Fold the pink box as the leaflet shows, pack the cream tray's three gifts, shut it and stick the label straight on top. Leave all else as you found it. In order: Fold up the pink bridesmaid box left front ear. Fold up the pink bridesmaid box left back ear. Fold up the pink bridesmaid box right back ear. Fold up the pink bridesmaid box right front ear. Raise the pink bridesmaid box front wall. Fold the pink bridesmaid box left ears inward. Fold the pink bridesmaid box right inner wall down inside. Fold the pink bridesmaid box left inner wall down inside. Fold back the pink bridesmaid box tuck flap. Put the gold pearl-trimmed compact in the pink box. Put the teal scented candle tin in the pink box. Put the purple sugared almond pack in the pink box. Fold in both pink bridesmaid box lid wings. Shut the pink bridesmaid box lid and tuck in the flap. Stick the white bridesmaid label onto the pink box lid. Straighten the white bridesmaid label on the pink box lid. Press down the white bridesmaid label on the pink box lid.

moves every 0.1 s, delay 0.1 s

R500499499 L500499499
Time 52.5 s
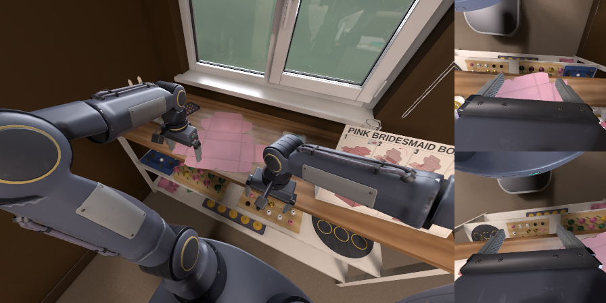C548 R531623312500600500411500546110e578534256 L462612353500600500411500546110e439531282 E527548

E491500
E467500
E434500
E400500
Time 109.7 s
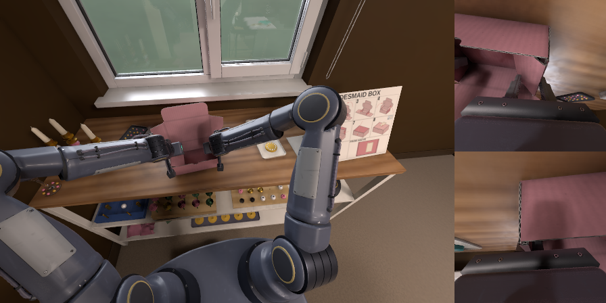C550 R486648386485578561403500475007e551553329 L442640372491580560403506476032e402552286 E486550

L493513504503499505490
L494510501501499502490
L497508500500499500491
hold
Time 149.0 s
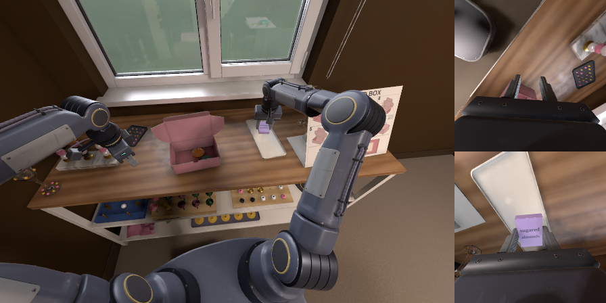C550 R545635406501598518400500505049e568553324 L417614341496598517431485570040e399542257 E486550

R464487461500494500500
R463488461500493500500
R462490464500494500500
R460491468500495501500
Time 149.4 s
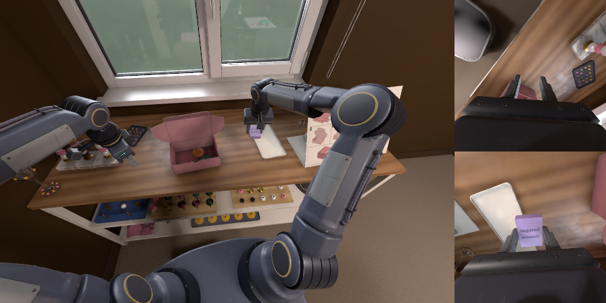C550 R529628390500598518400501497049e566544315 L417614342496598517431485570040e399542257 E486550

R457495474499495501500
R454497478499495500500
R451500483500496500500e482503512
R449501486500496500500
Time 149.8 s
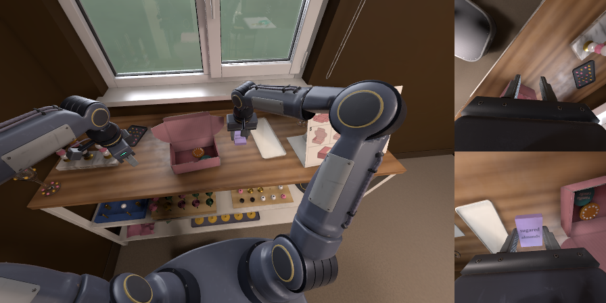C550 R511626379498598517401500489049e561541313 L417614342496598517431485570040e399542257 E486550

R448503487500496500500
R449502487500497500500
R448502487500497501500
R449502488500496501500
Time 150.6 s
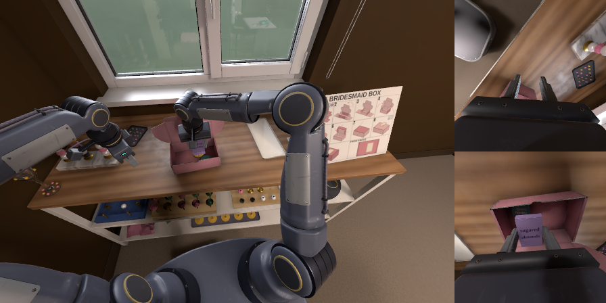C550 R468628368497599517402501479049e536547322 L417614342496598517431485570040e399542257 E486550

R470500492e479510505
R485500495
hold
hold
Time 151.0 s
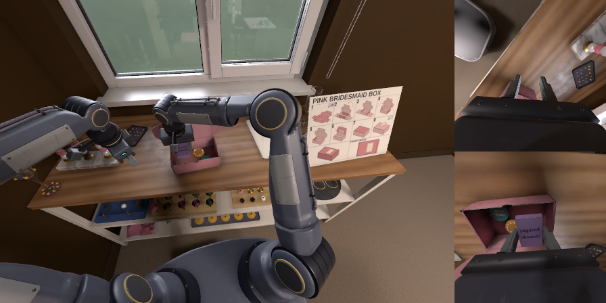C550 R455629365496599517403500476049e527551324 L417614341496598517431485570040e399542257 E486550

hold
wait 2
R502499500
hold
hold
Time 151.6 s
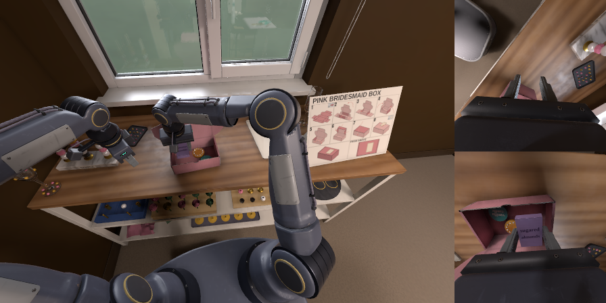C550 R455629365496599517403500476049e527551324 L417614342496598517431485570040e399542257 E486550

hold
R501508500
R501518500
R501527500
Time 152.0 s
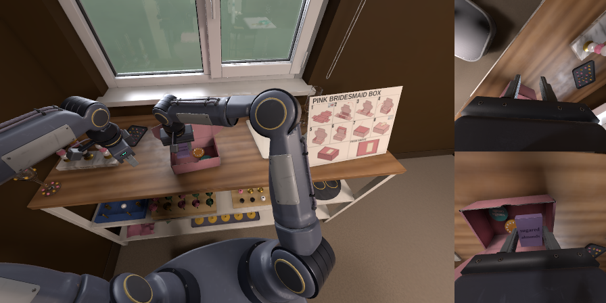C550 R455630365496598517403500476049e526551325 L417614342496598517431485570040e399542257 E486550

R501530500
R501533499
R501532499
R501524499
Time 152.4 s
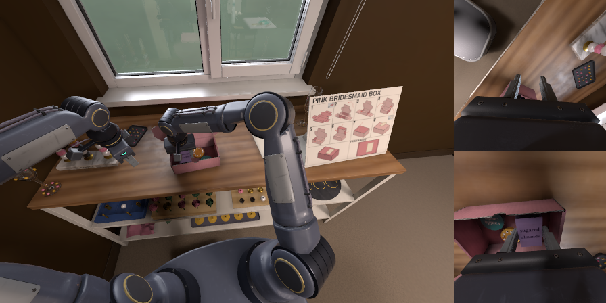C550 R455642366496599517403500476049e524554327 L417614342496598517431485570040e399542257 E486550

R501514500
R501506499
R501502499500500500510
hold
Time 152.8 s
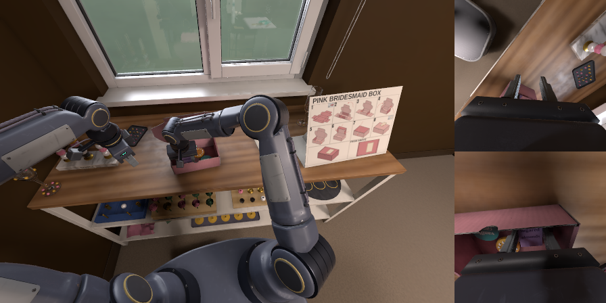C550 R455650365496599517403500476049e522557329 L417614341496598517431485570040e399542257 E486550

hold
hold
hold
hold
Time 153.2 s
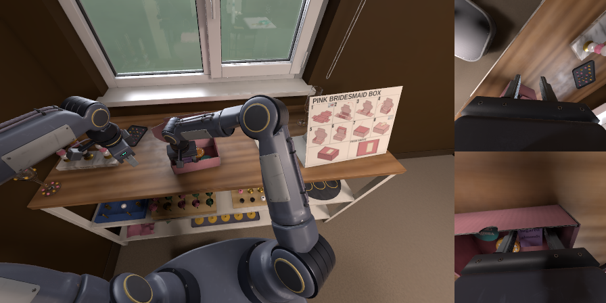C550 R455650365496599517403500476059e522557329 L417614341496598517431485570040e399542257 E486550

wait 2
R501477500
R501455500e510487492
R502444499e512485489
R507449499500498500495e513486489
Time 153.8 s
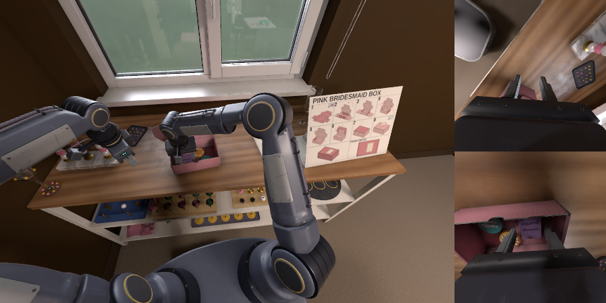C550 R455641366496598517403500476059e525554327 L417614341496598517431485570040e399542257 E486550

R520460498501494499500e522485490
R535471498501491498488
R547482498500488498500
R550486498500486498489
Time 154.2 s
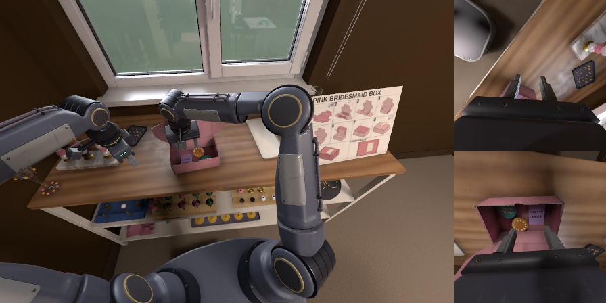C550 R463624365496598517405502469055e534547322 L417614342496598517431485570040e399542257 E486550

R549489501500484498500
R542491504500483498500
R537492508499482498500
R532493510499482499500
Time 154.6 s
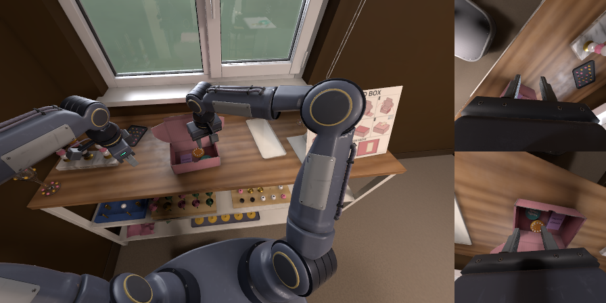C550 R482619366494598517414504448044e550542317 L417614342496598517431485570040e399542257 E486550

R529494511499481499500
R529494512499481499500
R528494512499481499500
R529494513499481499500
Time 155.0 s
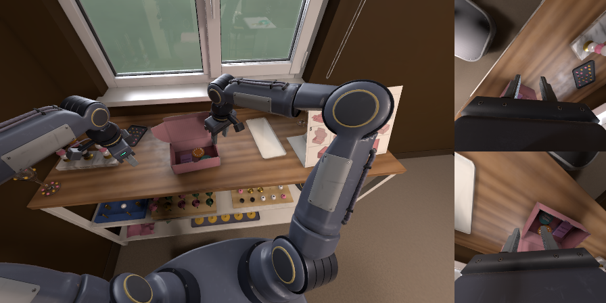C550 R493617370492599513429504430044e559542315 L417614342496598517431485570040e399542257 E486550

R528494512499481499500
R526494513499481500500 L500499502500501499500
R520494515499480500500 L502498517499506497500
R513495517499480501500e508512513 L503496534498511494503
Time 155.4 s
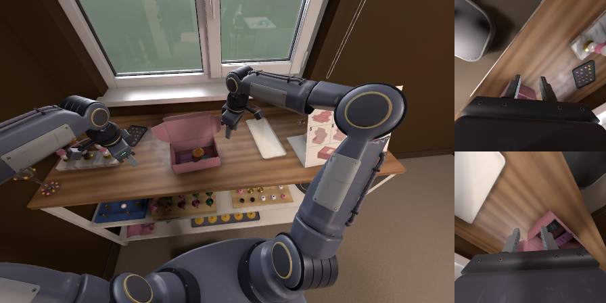C550 R506614376489599509454503411044e565544315 L417614342496598517431485571040e399542257 E486550

R504495520500481503500e504515518 L504495544498513492500
R498495522500482504500 L504495545499514491500
R492494522500482504500 L504495543499514492500
R489494523500481505500 L505495542499514492500
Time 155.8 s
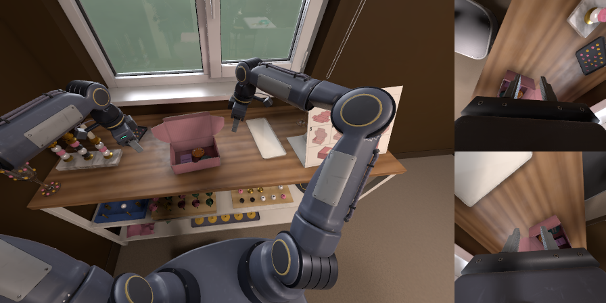C550 R509612385484599504480501402044e567549321 L418612358510599514443494582043e393553274 E486550

R484496521500481504500 L511498536499514494500
R479500516500482503500 L517500528499515497500
R473502510500482502500 L521502521500515499500
R473503505500484500500 L520503516501513500500
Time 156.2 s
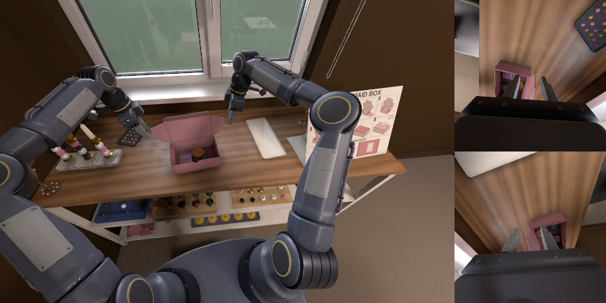C550 R502611393478597498507500400044e561558331 L423611374521597508462501592043e397563292 E486550

R479502502500489500500 L514502510501509500500
R489501500501495500500 L508500504501505500500
R497500500501498500500
R499499499 L501499499
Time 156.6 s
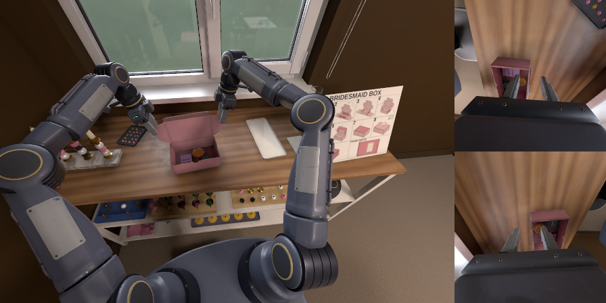C550 R494612395478597494523499403044e554562335 L429612378522597505475500597043e401567299 E486550

hold
hold
R502499498500501500482 L501499499500500500483
R502499497500501500460 L501499499500500500460
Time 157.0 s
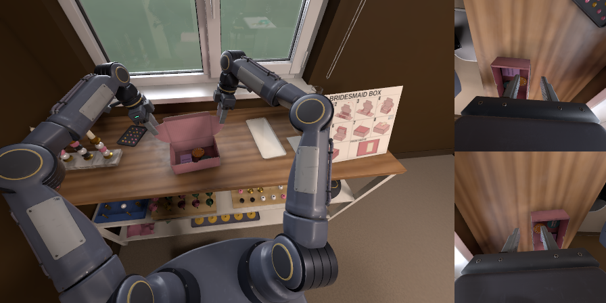C550 R493612395478597495524500403044e553562336 L429612379522597506476500597043e401567299 E486550

R502499498500500500460 L501499499500500500460
R501500499500500500460 L501500499500500500460
R500500499500500500460
L500499498500500500468
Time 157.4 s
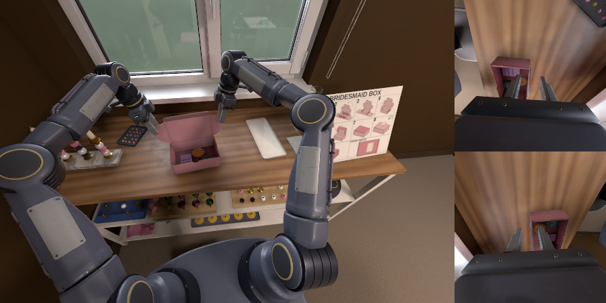C550 R494612395478597495524500403026e554562335 L429612379522597506476500597032e401567299 E486550

hold
L500499499
hold
hold
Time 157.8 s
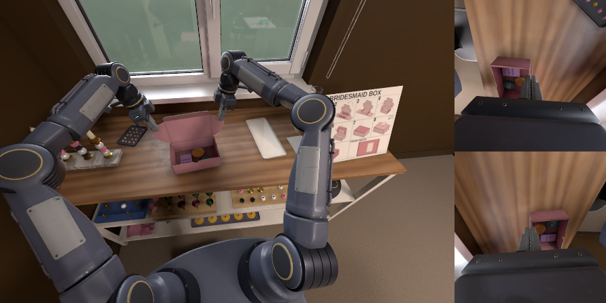C550 R493612395478597495524500403001e554562335 L429612378522597506476500597001e401567299 E486550

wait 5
R500499496500508500500 L501499496500493500500e496500497
R501499493500515500500 L502499494500485500500e494496492
R501499492500518500500 L503499492500482500500e494493489
R501499492500518500500 L504499493500482500500
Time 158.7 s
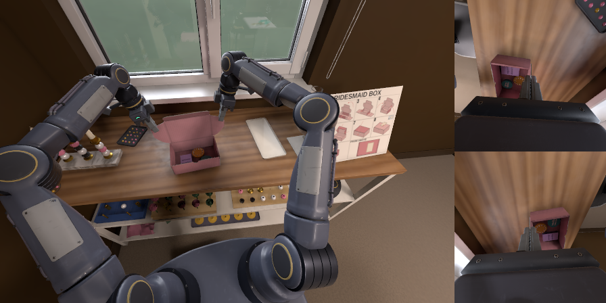C550 R494612393478597497513500401001e555560334 L429612378521597508466500594001e400566297 E486550

R500499492501518501500 L504499493501482500500
R500499491502519501500 L504499492502482500500
R499500490503518502500 L505500491503482500500
R499500489505518502500 L506500490505481500500
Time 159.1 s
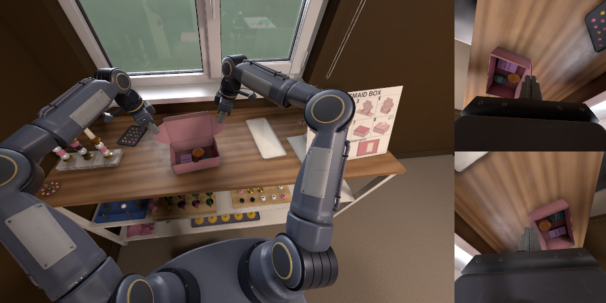C550 R494612391477597504487501401001e559555329 L431612375518597514443499582001e398561291 E486550

R499501488505518502500 L507501490506481500500
R499501488505518503500e508487483 L507501490506482500500
R499501489505518503500 L507501491505482500500
R498501490505518503500 L507501492505483499500
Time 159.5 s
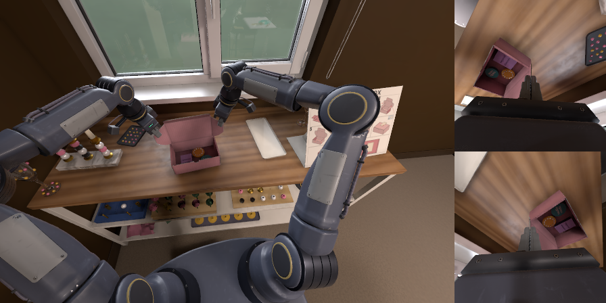C550 R493613387477596516464507407001e562548321 L433613372513596525425493565001e398554282 E486550

R497501490505518504500 L507502492506483499500
R497502489505518504500 L507502492506482499500
R497502490505518505500 L508502492506482498500
R496502491504518505500 L508502493506482497500e507491491
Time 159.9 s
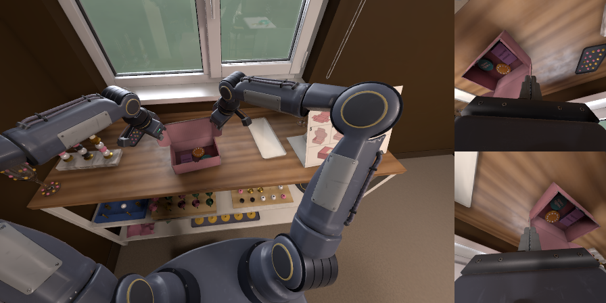C550 R493614382478593530438511422001e563542314 L436614368505593537409489540001e401547276 E486550

R496502491504517505500 L508503494506482497500
R496503491504518505500 L508503495506482497500
R496502491504518506500 L509503495506483497500
R495502492504517506500 L509503495506483496500
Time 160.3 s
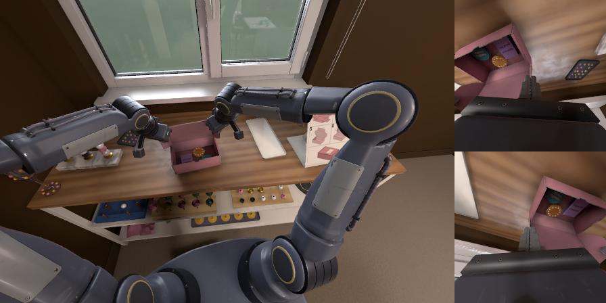C550 R491615379481589541419510442001e560538308 L438615366497589546401490514001e405543272 E486550

R494502493504517507500 L508503495507483495500
R494503493504517507500 L508503496507483495500
R494503493504517507500 L509503497507483495500
R495504494505516507500 L508504497507484495500
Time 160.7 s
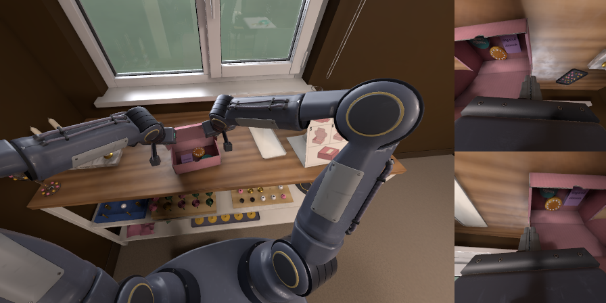C550 R489616376484585551406504465001e557536305 L442617365490584553401496488001e410539271 E486550

R497505494508510506500 L506506495509490498500
R500507493511503504500 L504508493512497501500
R502509492513500503500 L503510492513500503500
R502510492514500503500 L502511492513501503500
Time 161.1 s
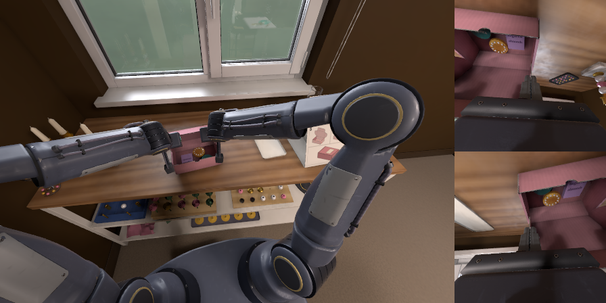C550 R488618374486578561402498480001e554534302 L444619363483578560404501472001e414537270 E486550

R502511492513500503500 L502511492513501503500
R501510494512500503500 L502510493512500503500
R501507496507500502500 L502507496507500502500
hold
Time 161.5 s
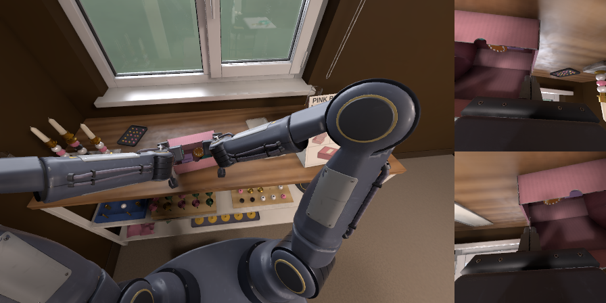C550 R488623371482562577402497479001e550533301 L444623360480561576404502473001e415537272 E486550

R500500500500500499500
hold
hold
R499499500500500500510
R499499500500500500508
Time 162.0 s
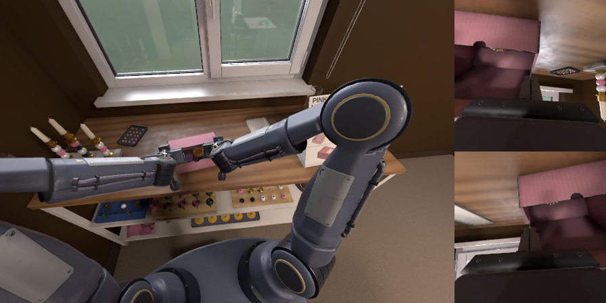C550 R489624371482560578402497479001e550533302 L444624360479559578404502473001e415537273 E486550

hold
R500499500500500499500
R501499499500500499503
hold
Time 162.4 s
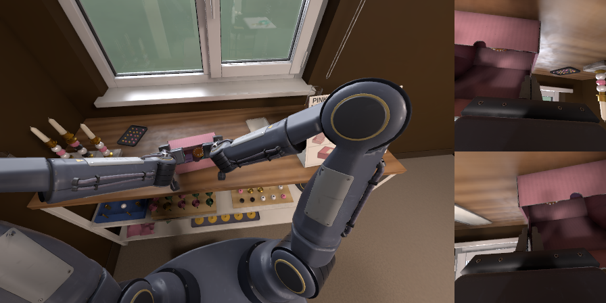C550 R488624371482560578402497479008e550533302 L445624360479559578404502473001e416537273 E486550

hold
hold
hold
hold
R500498498
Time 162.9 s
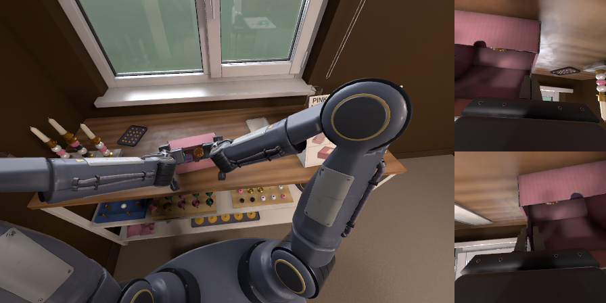C550 R488624371482560578402498479014e550533302 L445624360479559578404502473001e416537273 E486550

R503490488
R506482477499499499506
R508479477496495495500
R508482484492492491505
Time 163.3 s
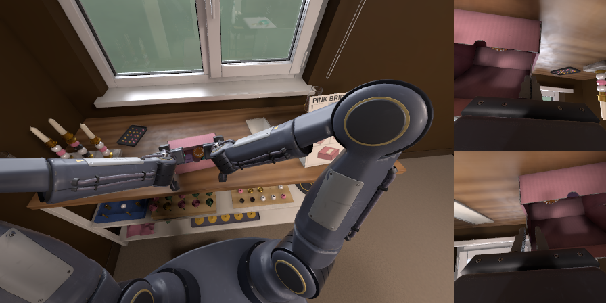C550 R490620366482561578402498479020e553532297 L445624360479559578404502473001e416537272 E486550

R508484489490490488500
R508483489490489487505
R509484489490488488500
R508485489490488488506
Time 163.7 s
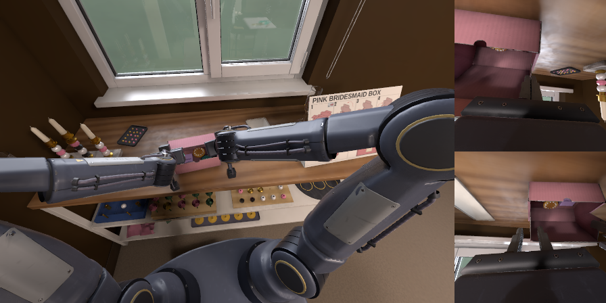C550 R493613361483572567407509465030e561530288 L445624360479559578404502473001e415537273 E486550

R505486491490487488500
R502487492491486488503
R499490495492486490500
R495492497493485491500
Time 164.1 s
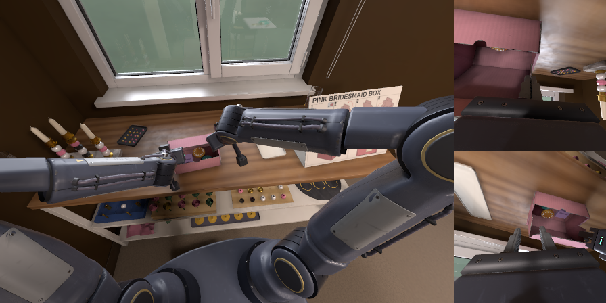C550 R495608358484583554416517449039e565530285 L445624360479559578404502473001e415537273 E486550

R492494499493484491500
R491496500493484492504
R488497502494483493500
R487498504494482493500
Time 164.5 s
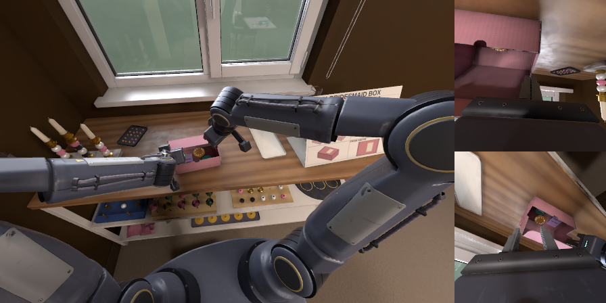C550 R492604357485590540434521428043e563531289 L445624360479559578404502473001e415537273 E486550

R486499504494483493500
R485498504494482494504
R485498504495482494500
R486498504495483494503
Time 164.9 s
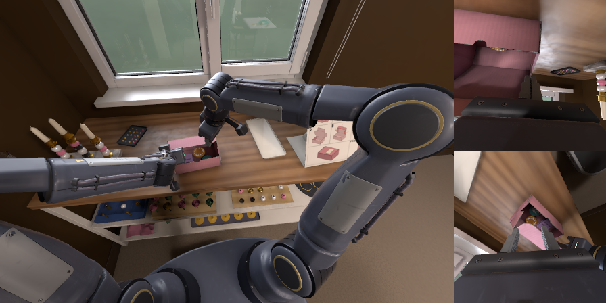C550 R486604359485595528457519412047e558533298 L445624360479559578404502473001e416537272 E486550

R486499505494483494500
R486498505494483494500
R486498504495482494500e484512525
R487498504495482494504
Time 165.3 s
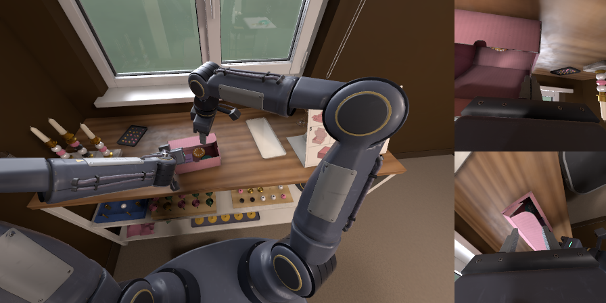C550 R480603361488598516482514403050e551536307 L445624360479559578404502473001e416537272 E486550

R487498505494483494500
R487498504494483493500
R487500503495483494500
R489503503496485495500 L500501500499500499510
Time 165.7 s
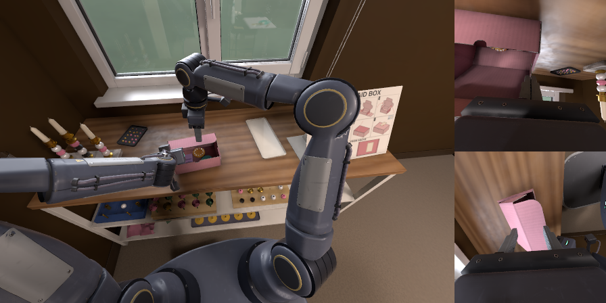C550 R475603363495600505508506400054e543542317 L445624360479559578404502473001e416537272 E486550

R493513502497490496500 L500501500499500499508
R497521501499496498503 L500501500499500499513
R500516500500499500500
hold
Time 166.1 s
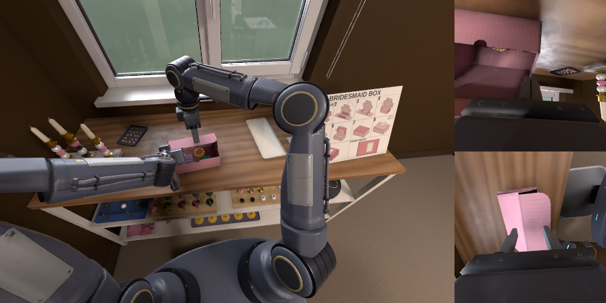C550 R471608364500600500523500403054e537546322 L445624360480559578404502473001e416537272 E486550

hold
R500499499500500500500
hold
L501497497
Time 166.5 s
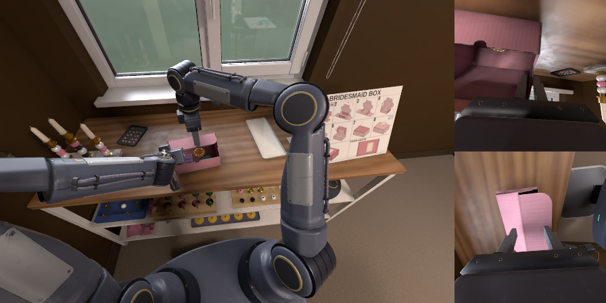C550 R471609364500600500524500403057e538546322 L445624360480560577404503473014e415537272 E486550

L503490487
L505483477499501501504
L500484479495506502500
L494490487491511503507
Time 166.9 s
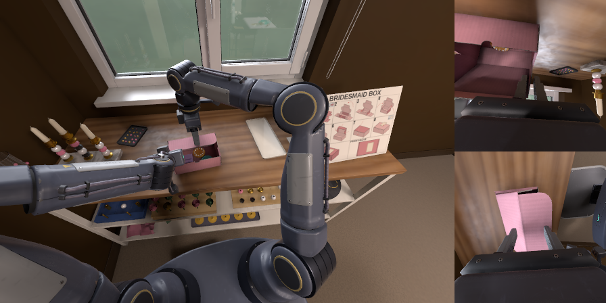C550 R471609364500600500524500403057e537546322 L446620354481561577403501474016e416535266 E486550

L490494492489514504500
L491494493489515504504
L491493492489515503500
L491493493489516504503
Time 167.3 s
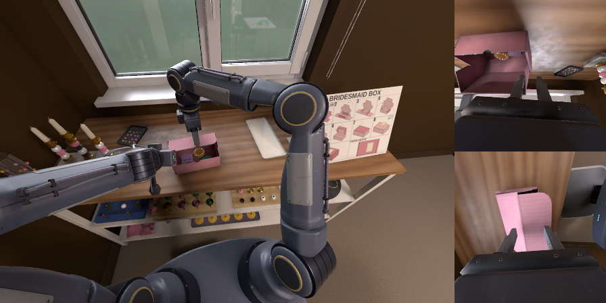C550 R471609364500600500524500403057e537546322 L443617351490570570401495491025e415532254 E486550

L492495494489516504500
L493497495490516503504
L494499497491516503500
L496500499492517503505
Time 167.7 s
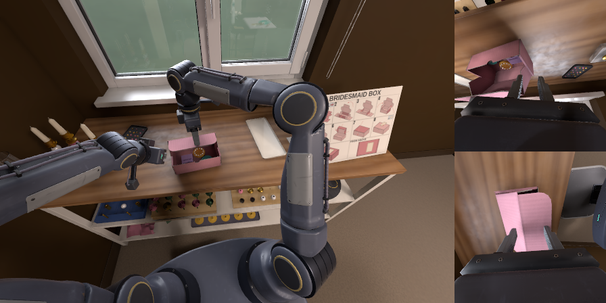C550 R471609364500600500524500403057e537546322 L438615349503581558402490518032e414532248 E486550

L498502501494518502500
L499504503495518501505
L499506506496518501500
L500507508497518501506
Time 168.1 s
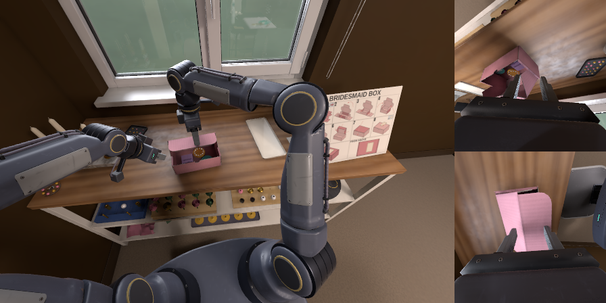C550 R471609364500600500524500403057e537546322 L437616349513586550409491540042e410534251 E486550

L501508508497519501500e479515520
L501508508497519500505
L500508509497519500500
L501508509498519500505
